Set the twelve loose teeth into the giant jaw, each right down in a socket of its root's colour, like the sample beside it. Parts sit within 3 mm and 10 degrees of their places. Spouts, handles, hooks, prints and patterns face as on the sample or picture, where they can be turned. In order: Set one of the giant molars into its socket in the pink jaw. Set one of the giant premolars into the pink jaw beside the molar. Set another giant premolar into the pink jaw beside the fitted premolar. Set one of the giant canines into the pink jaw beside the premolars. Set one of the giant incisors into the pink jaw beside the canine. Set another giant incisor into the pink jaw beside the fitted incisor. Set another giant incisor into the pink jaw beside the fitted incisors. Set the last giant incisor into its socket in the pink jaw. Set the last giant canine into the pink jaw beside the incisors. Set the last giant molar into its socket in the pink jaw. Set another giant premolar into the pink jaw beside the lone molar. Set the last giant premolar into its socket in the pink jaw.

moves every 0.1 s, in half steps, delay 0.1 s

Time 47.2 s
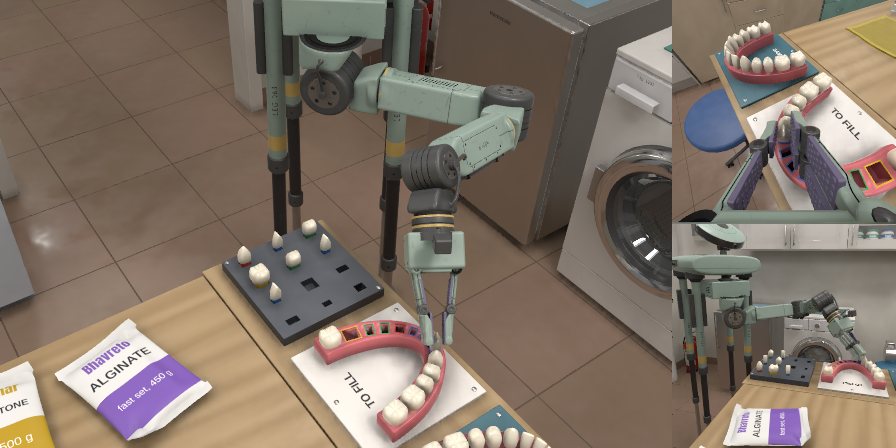C542 R536722435503567426400499495016e579705555

R500522500
R500510500
R500502500
R500500500
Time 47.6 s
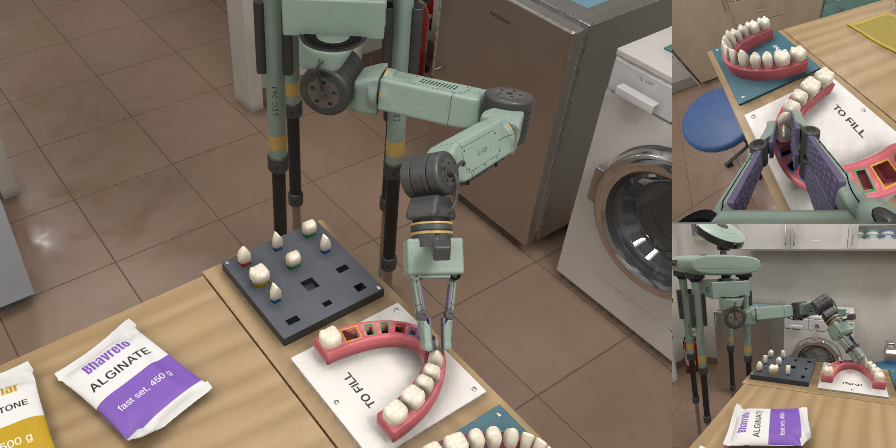C542 R536724435503567426400499495016e579706555

hold
hold
R500500502500500500515
hold
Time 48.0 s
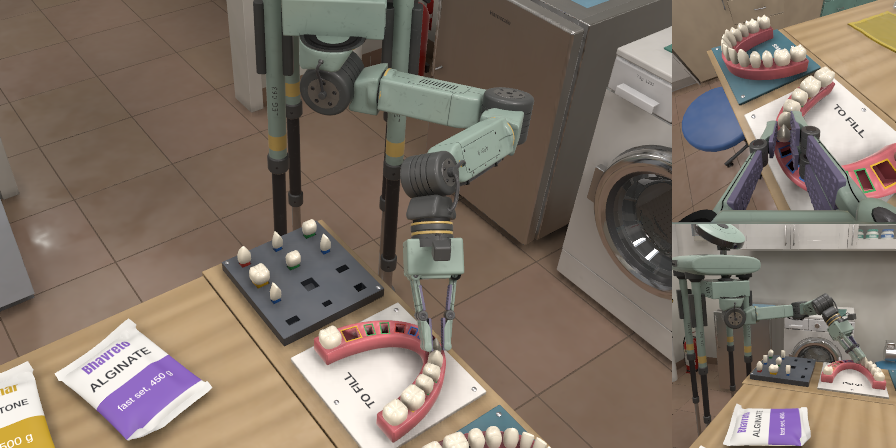C542 R536724434503567426400499495016e579706555

R500500500
hold
hold
hold
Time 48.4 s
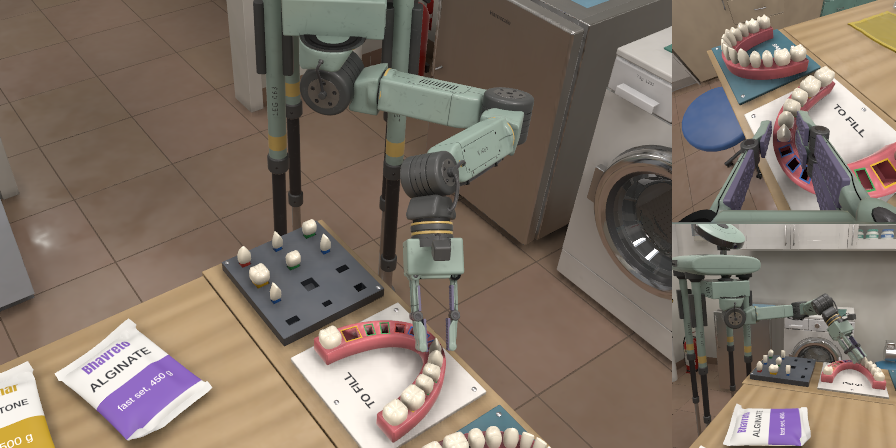C542 R536724435503567426400499495031e579706555

R500490500
R500474500
R484458507500498500500
R456448520500494500500
R427456534500486500500
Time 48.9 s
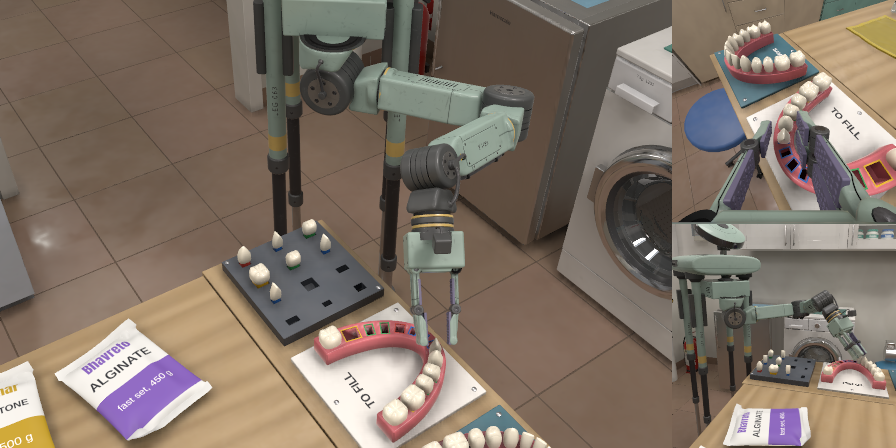C542 R536720435503567426400499495031e578704555

R409478545500478498500
R400496547500472500500
R398500549500472500500
R395500550502470500500
